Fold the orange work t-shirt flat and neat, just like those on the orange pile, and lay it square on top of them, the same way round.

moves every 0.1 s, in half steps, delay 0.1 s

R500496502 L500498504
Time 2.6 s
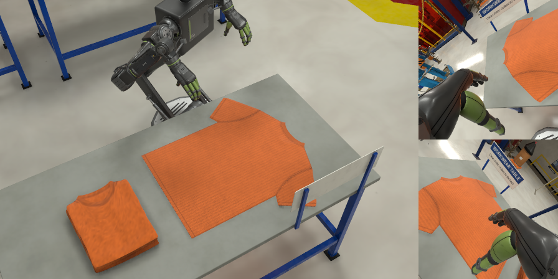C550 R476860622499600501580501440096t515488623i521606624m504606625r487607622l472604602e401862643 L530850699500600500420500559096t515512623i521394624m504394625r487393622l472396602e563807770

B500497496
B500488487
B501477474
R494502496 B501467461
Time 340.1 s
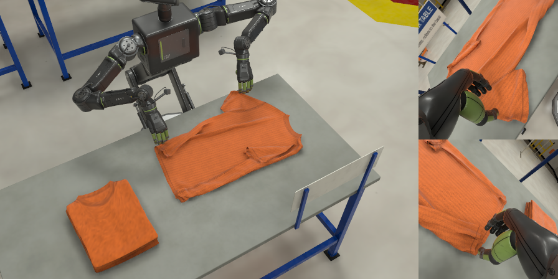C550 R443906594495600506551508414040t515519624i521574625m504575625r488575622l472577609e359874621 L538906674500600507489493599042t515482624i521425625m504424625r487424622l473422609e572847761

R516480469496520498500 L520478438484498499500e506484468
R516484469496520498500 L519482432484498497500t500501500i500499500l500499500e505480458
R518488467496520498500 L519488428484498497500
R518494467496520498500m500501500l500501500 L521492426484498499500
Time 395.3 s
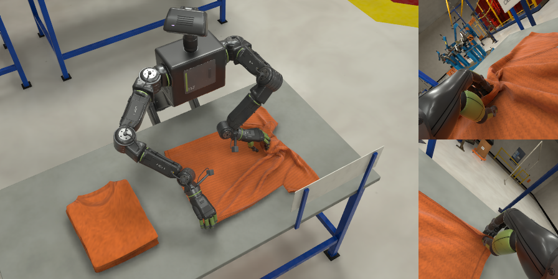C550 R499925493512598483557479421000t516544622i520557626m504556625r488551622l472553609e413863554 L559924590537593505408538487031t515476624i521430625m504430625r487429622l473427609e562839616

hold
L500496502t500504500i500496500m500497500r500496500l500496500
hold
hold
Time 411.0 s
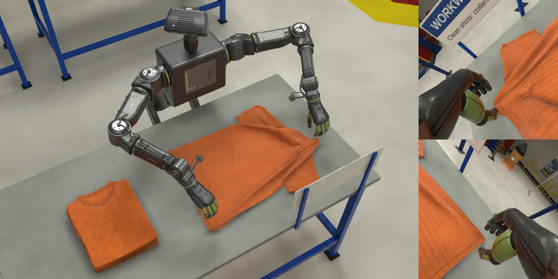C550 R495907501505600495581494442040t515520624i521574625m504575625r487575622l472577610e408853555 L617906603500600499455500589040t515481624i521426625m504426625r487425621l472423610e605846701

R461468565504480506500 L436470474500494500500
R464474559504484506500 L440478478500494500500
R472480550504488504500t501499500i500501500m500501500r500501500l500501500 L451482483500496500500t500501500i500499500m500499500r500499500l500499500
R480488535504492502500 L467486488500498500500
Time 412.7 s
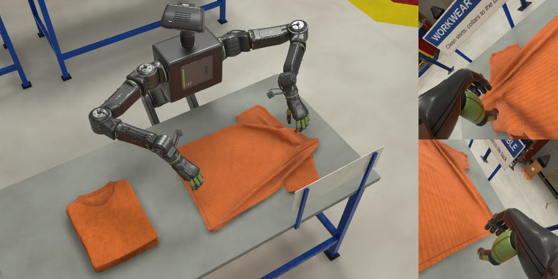C550 R478899529500600500591500458043t515518624i521576625m504576625r487576622l472578610e388851570 L593899605500600500449500586042t515482624i521424625m504424625r487424621l472422610e601840699

B442499500
B439500501
B436500501
B436499500
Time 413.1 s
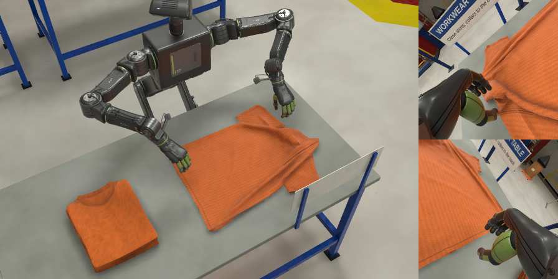C550 R465898552500600500591500459043t515518624i521576625m504576625r487576622l472578610e376851591 L579899628500600500449500586042t515482624i521424625m504424625r487424621l472422610e589840720

B439499500
B444500500
B449500500
B457500500
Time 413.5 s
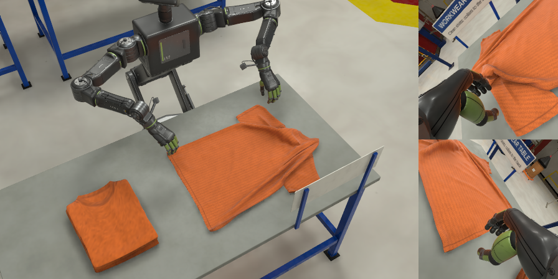C550 R451898575500600500591500459043t515518624i521576625m504576625r487576622l472578610e363851614 L566899651500600500449500586042t515482624i521424625m504424625r487424621l472422610e575840743

B467500500
B478500500
B490500500
hold
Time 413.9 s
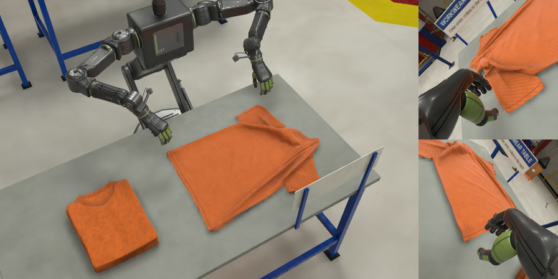C550 R444898587500600500591500459043t515518624i521576625m504576625r487576622l472578610e355851627 L559898663500600499449501586042t515482624i521424625m504424625r487424621l472422610e567840756

hold
hold
hold
hold
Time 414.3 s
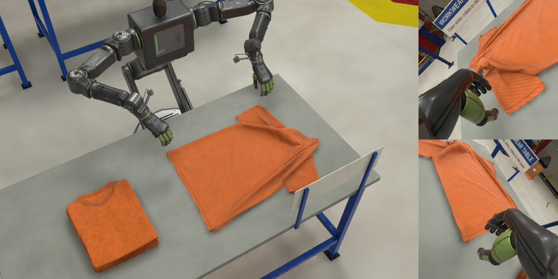C550 R445899585500600500591500459043t515518624i521576625m504576625r487576622l472578610e355851628 L560899661500600500449500586042t515482624i521424625m504424625r487424621l472422610e567840757

R500502504 L498502502
R508510501 L500510498500502500500
R514522501 L500520496500506500500
R518530503 L498530496500508500500
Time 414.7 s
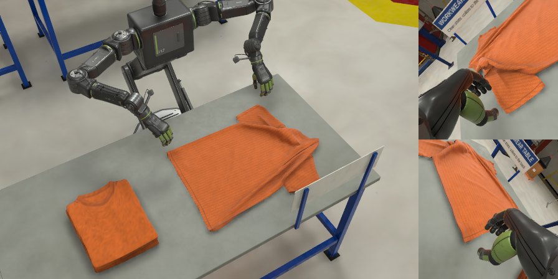C550 R446901586500600500591500459043t515518624i521576625m504576625r487576622l472578610e356851627 L559901661500600500451500587042t515482624i521424625m504424625r487424621l472422610e567841756

R523540506 L496538494500510500500
R525546506 L498544494500512500500
R524550504 L498548494498512500500
R522548504 L498548494498512500500
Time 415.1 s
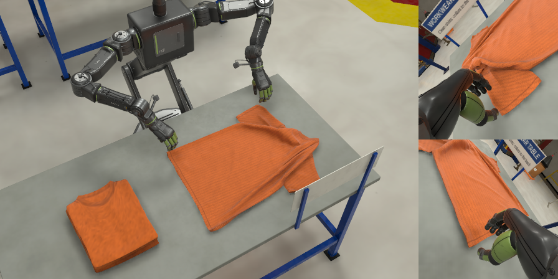C550 R451910587500600500591500459043t515518624i521576625m504576625r487576622l472578610e359854625 L559910660500600500457500590042t515482624i521424625m504424625r487424621l472422610e567843755

R516546505 L498544496500512500500
R514544503 L498542498500512500500
R510544503e514514495 L498542498498512500500
R508540503e514510495 L498540498498510500500
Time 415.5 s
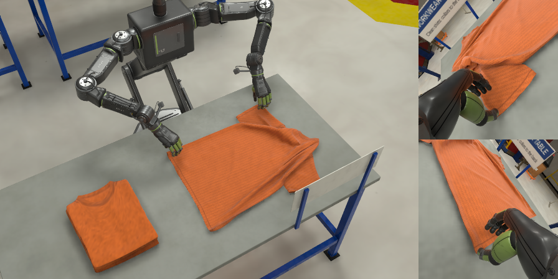C550 R455922587500600500591500459043t515518624i521576625m504576625r487576622l472578610e364859623 L559922658500600500467500594042t515482624i521424625m504424625r487424621l472422610e568848752

R504534502 L498534500500510500500
R502526502 L500526502500508498500
R500516502 L500514500500504500500
R500508502 L498508500500504500500
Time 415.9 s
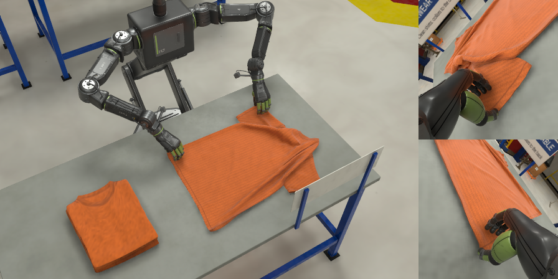C550 R456928587500600500591500459043t515518624i521576625m504576625r487576622l472578610e365861623 L559928658500600500473500596042t515482624i521425625m504425625r487424621l472422610e568850751

R498502500
R498500500 L498502502500500500500t500500501m500499501
R498500500500502500500
Li500499501
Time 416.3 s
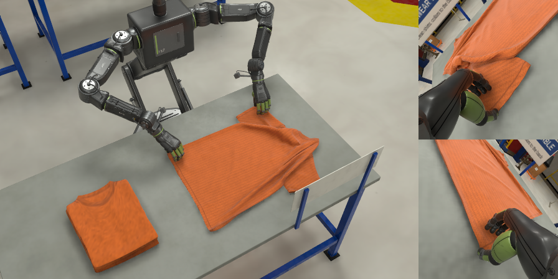C550 R456929587500600500591500459043t515518624i521576625m504576625r487576622l472578610e365861623 L559928658501600499474501596042t515482624i521425625m504425625r487424621l472422610e568850750

Lt501501500
Rt500501500r500495500l501496500 Lt501499500r500503500l500503500
Rt500508499i500496499m500498499r500494500l501494500 Lt501493499i500503500m500502500r500506500l500506500
Rt501516497i500492499m500496499 L498502504t501487498i500506499m500503499
Rt501520496i500489498m500494499 Lt501486497i500507498m500504499r500504500l500504500
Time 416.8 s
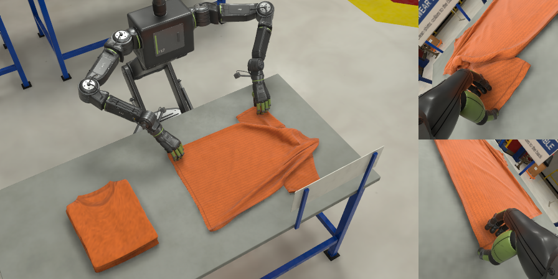C550 R456929587500600500591500458040t515520624i521575625m504575625r487572622l473574610e365861623 L559928658501600499474501596040t515480624i521425626m504425625r487427621l472425610e568850750

Rt501512498r500497500l500498500 Lt500493499i500505499r500503500l500503500
Rt500502500i500496500m500496500r500496500l500496500 Lt500499500i500502500m500502500r500503500l500503500
Rt499497501m500498500l500497500 Lt500502501
R500498502t499492502i500503501m500500501r500501500l500501500 Lt500505501i500499500m500500501r500499500l500499500
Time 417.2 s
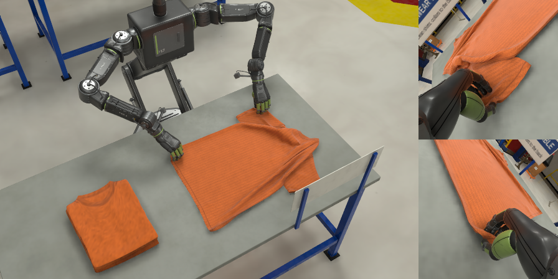C550 R456929587500600500591500458015t516537621i521565624m504570624r487568622l473570610e365861623 L559928658501600499474501596024t516469623i521430625m504429624r487432621l472430610e568850751

Rt499488503i500506501m500502501r500504500l500504500 Lt499508502i500498501m500499501r500496500l500496500
Rt499488502i500506501m500503501r500505500l500505500 Lt499508501r500495500l500495500
Ri500506501m500503501
Rm500503501 L500500502t500502500i501498500
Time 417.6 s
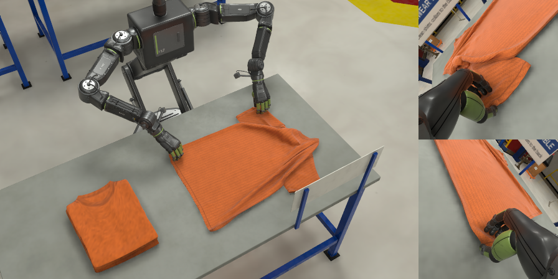C550 R456929587500600500591500458029t515525624i521569625m504570625r487571622l473573610e365861623 L559928658501600499474501596032t515476624i521430625m504429625r487429621l472427610e568850751

Rt500501501i500501501m500500501r500498500l500499500 Lt500498500i500501500m500502500r500502500l500502500
Rt501505500i500499500r500494500l500494500 Lt501495500i500502500m500501500r500507500l500507500
Rt501511498i500496499m500498499 L498500504t501490498i500505499m500502499
Rt501514497i500493499m500496499r500495500l500495499 L498500504t501485496i500508498m500503499r500505500
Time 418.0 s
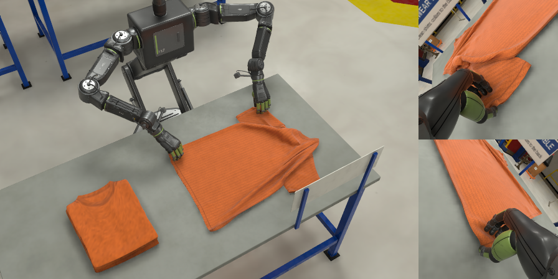C550 R456929587500600500591500458028t515527624i521570625m504570625r487567622l473569610e365861623 L559928658501600499474501597028t515473624i521431625m504430625r487433621l472431610e568850751

Rt501512497i500493499m500496499 Lt501484496i500510498m500505499l501502500
Rt501508498i500494499r500498500l500498500 Lt501489497r500502500
Rt501509497i500494498m500496499r500497500l500497500 Lt501491498i500506499m500504500r500502500l500502500
Rt500505499i500495499 L498498502t500495499i500505499m500503500r500503500l500503500
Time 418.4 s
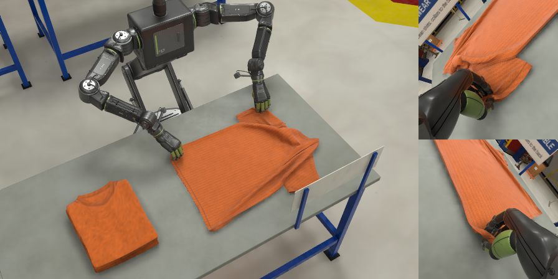C550 R456929587500600500591500458011t516539621i521563624m504566624r487564622l473566609e365861623 L559928659500600500474500596007t516459620i521439624m504435624r487436621l473433610e568850751

Rt500507498i500495499m500496499r500498500l500498500 Lt500494498i500506499m500504500r500503500l500504500
Rt500506498i500495499m500496499r500498500l500498500 Lt500495499r500504500l500504500
Rt500507498i499494499m500496500r500497500l500498500 L498498504t501492497i499507498m500504499
Rm500496500l500498500 Li499507498r500503500l500503500e500494500
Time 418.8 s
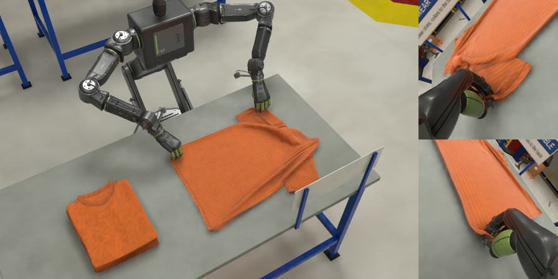C550 R456929587500600500591500458003t517543620i521560624m504562623r487562622l472563609e365861623 L559928659500600500474500596003t516458621i521440624m504438624r487440621l472438610e568850751

Rt500508497i500493498r500497500l500498500 Lt501491497i499508498m500504500
Rt501509496i500492497m500496499r500497500l500497500 Li500509498
Ri500492498 Lt501490496m500504499r500502500l500501499
Rm500496499 Lt501489496i500510497m500504499r500502500l500502500
Rt500510496 Lr500502500l500502500
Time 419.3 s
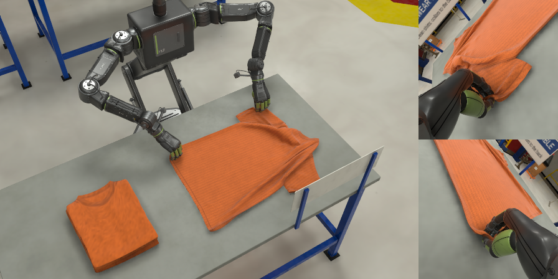C550 R456929587500600500591500458002t517543621i521560624m504560624r487559622l472560609e365861623 L559928659500600500474500596002t516458621i521441625m504440624r487443622l472441609e568849751

Ri500491497m500496499r500498500l500499500 L498500502t501488495m500504498
Rt500511496 Lt501487495i499511496m500505498r500502500l500502500
Rr500498499l500499500 L498500504
Rt500512496r500498499l500499500
Ri499490497m500496498
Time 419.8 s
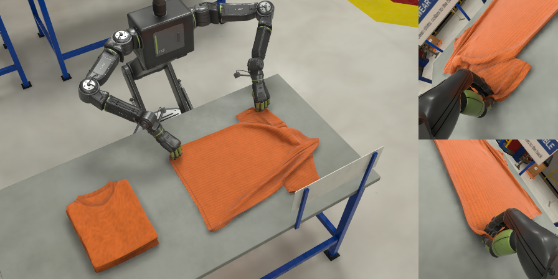C550 R456929587500600500591500458001t517543622i521560625m504559624r487558622l472558609e365861623 L558928659500600500474500596001t516457622i521441625m504441624r487446621l472444609e568849751

Rm500495498r500498500
Rt500512495r501497500l500499500
hold
Ri500489496
Rr500498499
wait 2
R498498502 L498498502
L498496502500498500500
R498494502 L498492504500496500500
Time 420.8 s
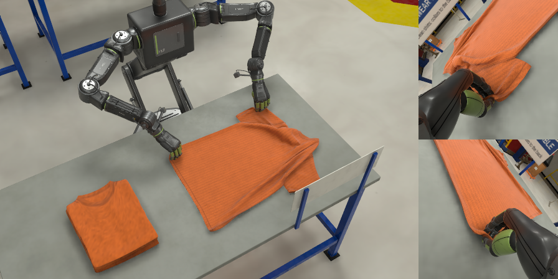C550 R456929587500600500591500458001t517543622i521560625m504559624r487556622l472557609e365861623 L558928659500600500473500596001t516457622i521441625m504441624r487446621l472444609e568849751

R498492502 L496488504500494500500
R498488500 L494484504500492500500
R498488500 L493482509502490502500
R496486502500500502500 L489482513502488502500
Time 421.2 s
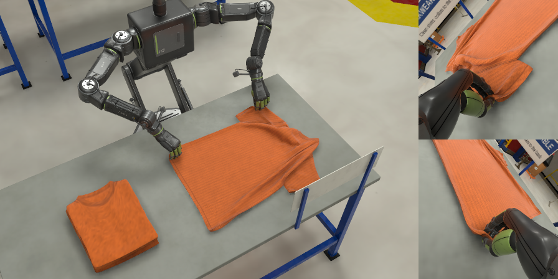C550 R456927587500600500591500458001t517543622i521560625m504558624r487556622l472557609e365860623 L557925660500600501467499594001t516457622i521441625m504441624r487446621l472444609e568849753

R496486504 L487484517502486500500
R496488504 L483486521502486500500i500512496
R494492504500500502500 L482486523502486502500
R492492507 L480490526502486502500
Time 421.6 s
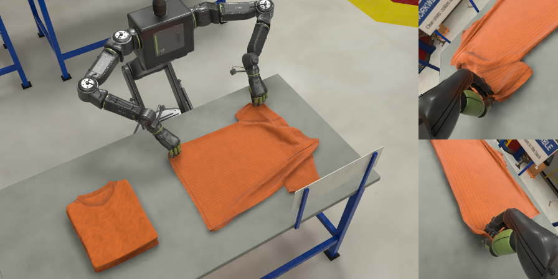C550 R455925588498600500591502458001t517543622i521560625m504558624r487556622l472557609e364859623 L554922665499600502457498590001t516457622i522441625m504441624r487446621l472444609e568848755

R492492507 L480494529504486502500
R492494507502500502500 L478496532504486502500m500505498r500501500l500501500
R491496509 L476498532502486502500
R489498511 L476500534502486502500t501486494
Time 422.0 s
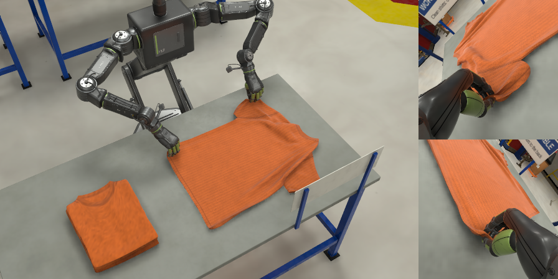C550 R453924589497600501591503458001t517543622i521560625m504558624r487556622l472557609e363859624 L549922671497600503448495585001t516458622i522441625m504442624r487447622l472445609e568849758

R489500513500500502500 L474502536504486502500
R489500513 L476504536504486500500
R487500513 L476504534502486500500e500496504
R487502513 L478504532502488502500
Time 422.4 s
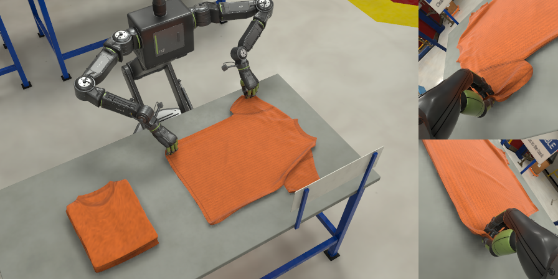C550 R451924592496600501591504458001t517543622i521560625m504558624r487556622l472557609e360859625 L544923679496600505439494579001t516457622i522442625m504441624r487447622l472445609e567850760

R489502513500500502500 L482504525502490502500
R491500513 L485504521502492502500
R493500509 L489504517502494500500
R494500506 L493502513502496500500
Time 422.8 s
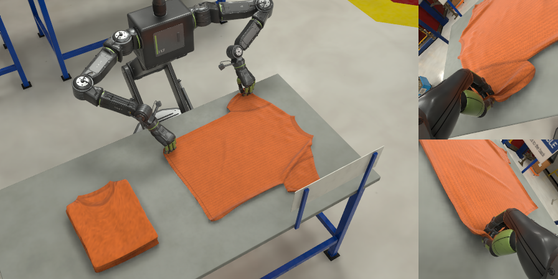C550 R449925594495600501591505458001t517543622i521560625m504558624r487556622l472557609e359859625 L541924683494600506434492575001t515458622i522442625m504441624r487447622l472445609e567850760

R496498504 L494500506
hold
L498498502
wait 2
R498498504
R496498506 L496498504
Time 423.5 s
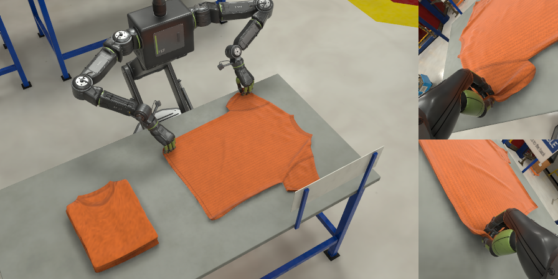C550 R448925594495600501591505458001t517543622i521560625m504558624r487556622l472557609e358859626 L540924684494600506433492574001t515458622i522442625m504441624r487447622l472445609e567850760

R493498509 L492498507
R491498511 L490498507
R489498513 L488498507
R489498513 L488498507
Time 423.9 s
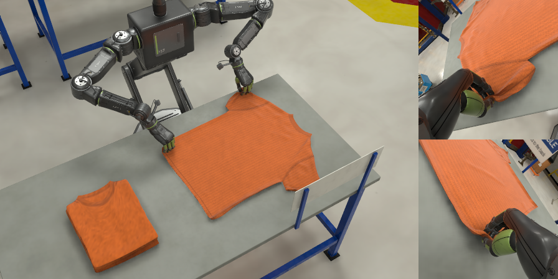C550 R447925596495600501591505458001t517543622i521560625m504558624r487556622l472557609e357859627 L539924685494600506433492574001t515458622i522442625m504441624r487447622l472445609e567850760

R489498513 L490498507
R491498513 L490498507
R493498509 L492500505
R494498506 L494500502
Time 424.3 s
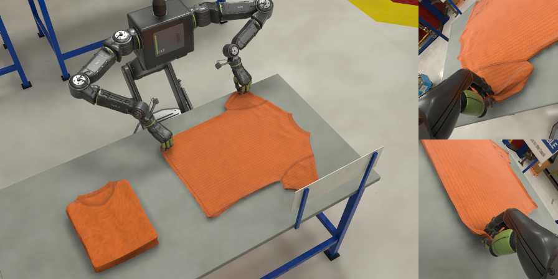C550 R445925598495600501591505458001t517543622i521560625m504558624r487556622l472557609e354859628 L537924686495600506433492574001t515458622i522442625m504441624r487447622l472445609e568851760

Re498492500
hold
hold
hold
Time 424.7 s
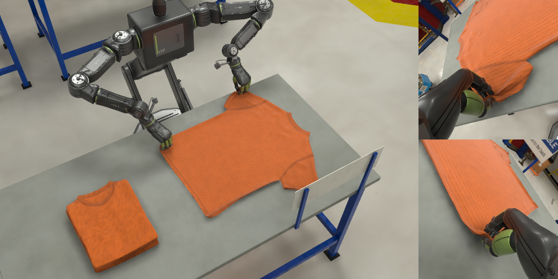C550 R445925599495600501591505458001t517543622i521560625m504558624r487556622l472557609e354858628 L536924686494600506433492574001t515458622i522442625m504441624r487447622l472445609e568851759

hold
L500494502
R500496500 L500492502
R500494500 L500488500
R500490500500502502500 L502482498
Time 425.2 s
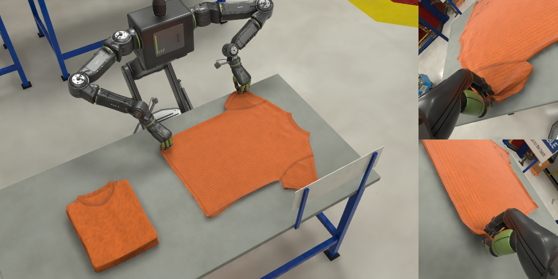C550 R445925599495600502591505458001t517543622i521560625m504558624r487556622l472557609e354858628 L536923686494600506433491574001t515458622i522442625m504441624r487447622l472445609e567850759

R500488500 L504474496
R502486500502502500500 L504470494
R502486498502504500500 L505464490500502502500
R502484494500504502500 L507460485
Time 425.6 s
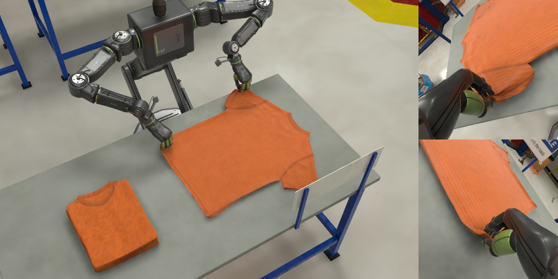C550 R445923598495600503590506457001t517543622i521560625m504558624r487556622l472557609e354857628 L537918684494600506433491574001t515458622i522442625m504441624r487447622l472445609e567849760

R504482494500504502500 L511456483502502500500
R506480494500504502500 L513454479502502500500
R505480490500504502500t500513494 L514454475
R505480488502506502500 L514456473500502500500e499476488
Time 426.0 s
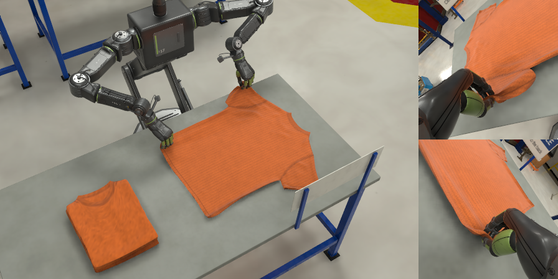C550 R446919596493600503588508453001t517543622i521560625m504558624r487556622l472557609e356856627 L540907679494600507434490575001t515458622i522442625m504441624r487447621l472445609e567844759

R507482487502506502500 L516458471502502502500e499474484
R509484487500504502500 L520460467502502502500
R509486485500504502500 L522464464500502500500
R509484485500504502500 L521466462500502500500
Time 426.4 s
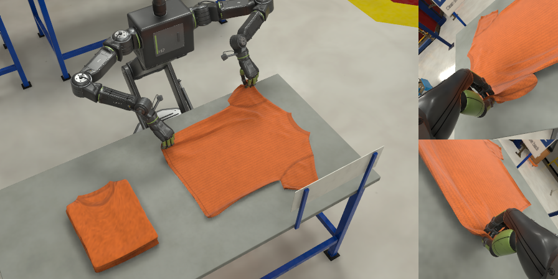C550 R448916593492600505586509451001t517543622i521560625m504558624r487556622l472557609e358855625 L544900672493599509436489576001t515458622i522442625m504442624r487447621l472445609e567840756

R509486483500506502500 L521468460500502500500
R511488483502506502500 L523470458500502500500
R511488481502504502500 L525474456500502500500
R513490479500504502500 L527478456500502500500
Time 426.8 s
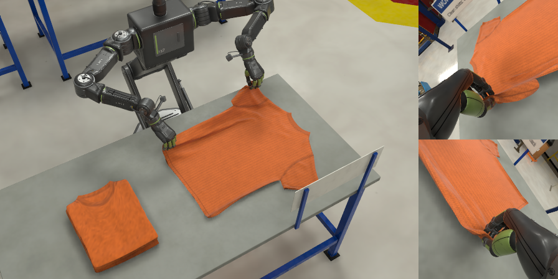C550 R450913589490599506584511447001t517543622i521560625m504558624r487556622l472557609e362854624 L549893663492599509437488577001t515458622i522442625m504442624r487447621l472445609e566837750

R513492479500504502500 L527482456
R511492483500504502500 L523486458500502502500e494488466
R509494485 L520490465
R507496485500504500500 L518492469
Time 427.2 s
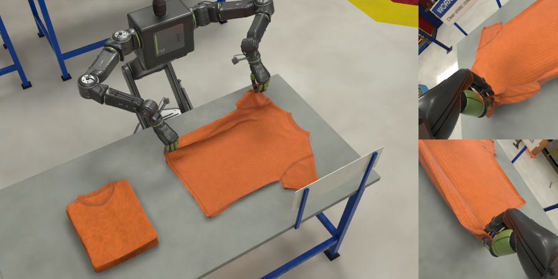C550 R453912584489599507582513445001t517543622i521560625m504558624r487556622l472557609e368853621 L556890652492599510438487578001t515458622i522442625m504442624r487447621l472445609e565835741

R505496490 L514494475
R505496492500502502500 L511496481
R504498496 L507498487500500500500
R502498498 L506498494
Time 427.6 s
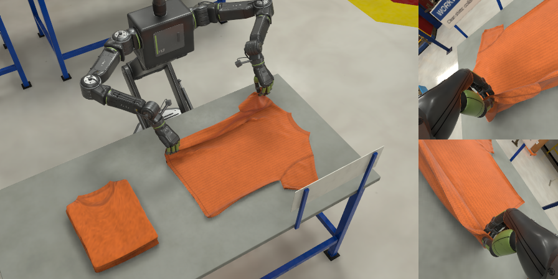C550 R455912582488599508581514444001t517543622i521560625m504558624r487556622l472557609e370853621 L558890648491599510438487578001t515458622i522442625m504442624r487447621l472445609e564835737

hold
hold
hold
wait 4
R498498502 L498498502 B501500500
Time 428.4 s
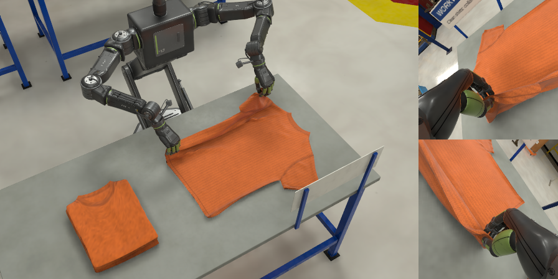C550 R455912582488599508581514444001t517543622i521560625m504558624r487556622l472557609e370853621 L559889647491599510438487578001t515458622i522442625m504442624r487447621l472445609e564835737

R496498504 L496498504 B502500500
R494498506 L495498508 B503500500
R495498510 L495498510 B505500500
R493498513 L493498513 B507500500
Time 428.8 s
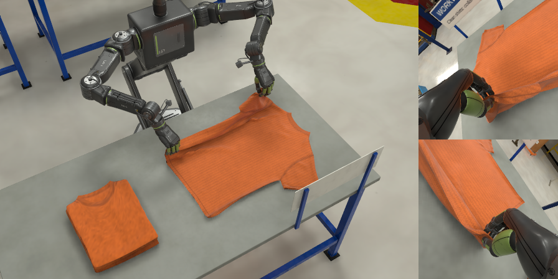C550 R455912582488599507581514444001t517543622i521560625m504558624r487556622l472557609e370853620 L559889647492599510438487578001t515458622i522442625m504442624r487447621l472445609e565835737

R491498515 L491498515 B508500500
R489498517 L491498517 B509500500
R489498519 L489498521 B510500500
R488498523 L488498523 B511500500
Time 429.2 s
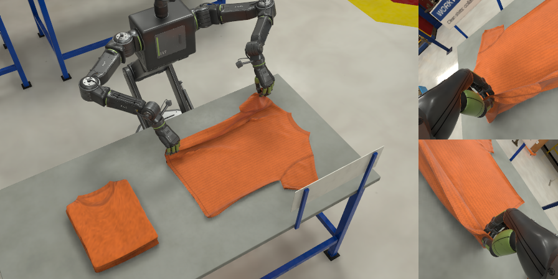C550 R455912581488599507581514444001t517543622i521560625m504558624r487556622l472557609e369853618 L559890647492599510438487578001t515458622i522442625m504442624r487447621l472445609e567835736

R486498525 L486496525 B513500500
R486498525 L486496525 B514500500
R486498525e483492509 L486498525 B515500500
R484498525 L484498527 B515500500
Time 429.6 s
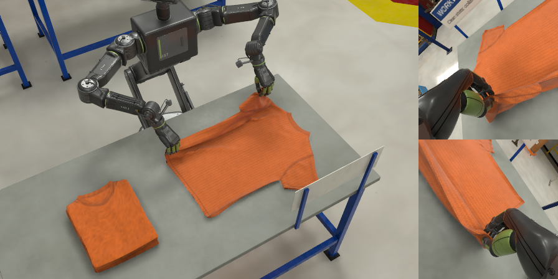C550 R455912582488599507581514444001t517543622i521560625m504558624r487556622l472557609e368853615 L559889647492599510438487578001t515458622i522442625m504442624r487447621l472445609e570835736

R484496529 L484498529502500500500e501496518 B515500500
R482498529 L484498529e501496518 B516500500
R482498529 L482498531e501500520 B516500500
R484500527 L484498529e501504520 B516500500
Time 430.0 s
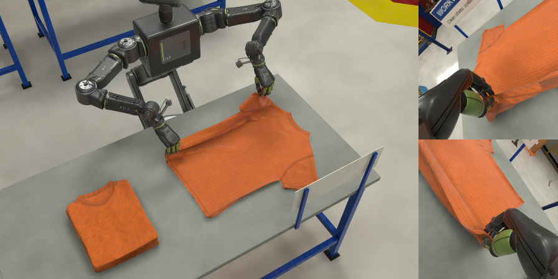C550 R455912582489599507581514444001t517543622i521560625m504558624r487556622l472557609e367852611 L559889648492599511438487578001t515458622i522442625m504442624r487447621l472445609e574835734

R484498529 L484498529e501502520 B516500499
R484498529 L482498529e501504520 B516500499
R484496529 L484498529e499500518 B516500500
R484498527 L484498527 B515500500
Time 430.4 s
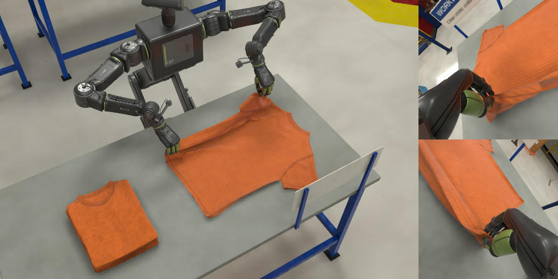C550 R455912582489599508581514443001t517543622i521560625m504558624r487556622l472557609e366852608 L559889647492599511438486578001t515458622i522442625m504442624r487447621l472445609e578836732

R484498525 L484498527 B514500500
R484498525 L486498525 B514500500
R488498523 L488498523 B513500500
R489498521 L487498521 B512500500
